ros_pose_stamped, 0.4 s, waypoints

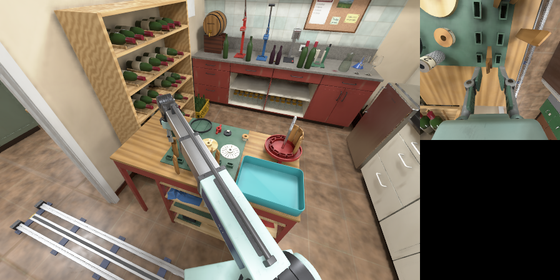R 771 260 178, 0 0 -100, -91 41 0, 34. Base. Camera 37 157 828, 72 -11 -69, -15 -99 0
pose: {position: {x: 0.7708, y: 0.2596, z: 0.1781}, orientation: {x: 0.543, y: -0.840, z: 0.000, w: 0.000}}
gripper: {position: 0.0338}
base: {forward: 0.0000, left: 0.0000, turn_left: 0.000}

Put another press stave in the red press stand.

pose: {position: {x: 0.7708, y: 0.2588, z: 0.1065}, orientation: {x: 0.540, y: -0.842, z: 0.003, w: -0.003}}
base: {forward: 0.0001, left: 0.0001, turn_left: 0.000}
